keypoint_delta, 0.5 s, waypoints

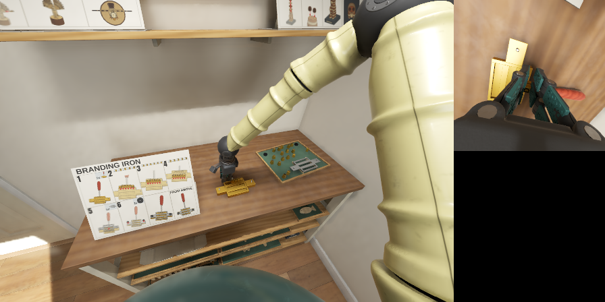R -6 591 504, -5 98 17, -28 -17 94, 12. Base. Camera 665, 0 64 77, 100 0 0

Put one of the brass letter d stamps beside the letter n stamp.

R501518497498498511504502489 B500500500
